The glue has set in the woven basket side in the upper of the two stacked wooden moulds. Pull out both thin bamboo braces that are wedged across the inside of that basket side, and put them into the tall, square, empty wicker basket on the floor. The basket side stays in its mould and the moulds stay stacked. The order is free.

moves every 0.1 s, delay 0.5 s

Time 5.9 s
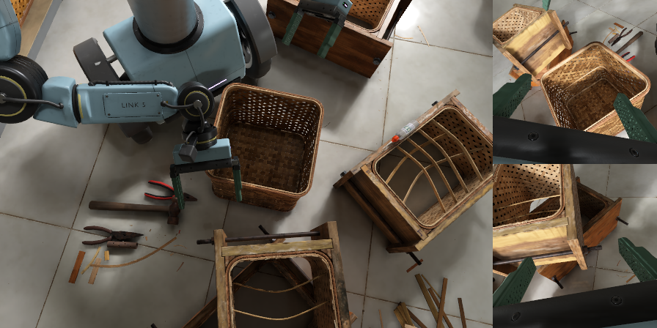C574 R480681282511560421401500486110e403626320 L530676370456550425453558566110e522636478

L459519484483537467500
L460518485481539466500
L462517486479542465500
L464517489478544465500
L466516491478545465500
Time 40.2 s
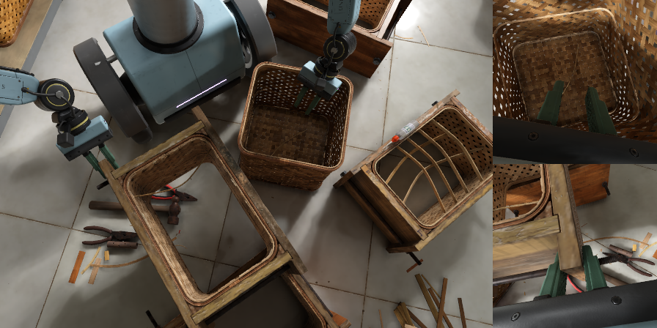C574 R417704305539570440416500445021e347610329 L543735361468585458421501561030e550630431

L486460489499500501500e525467494
L478463482498500502500e517474488
L472468477498501503500
L468471473498501503500
L465473472497501503500
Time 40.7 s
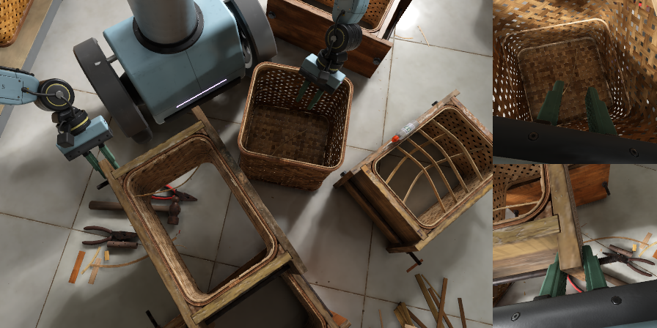C574 R417704305539570440416500445021e347610329 L541721360469585457421501561030e561618433

L464473471497501503500
L465473470497500503500
L465473470497500503500
L465473471497501502500
L465473470497501502500
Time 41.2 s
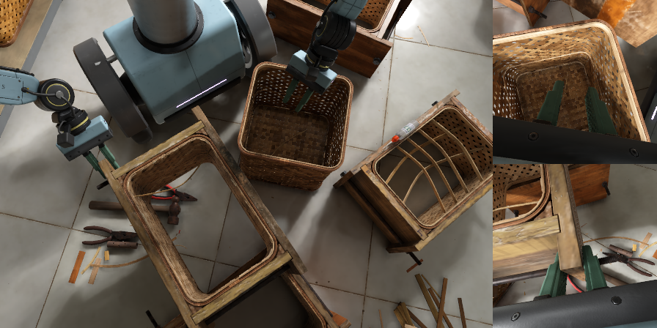C574 R417704305539570440416500445021e347610329 L526703347464581454422501562030e566609425

L465475471498501502500e489502476
L464479472
L463484474500501500500
L462492476503501498500
L462498477504500496500
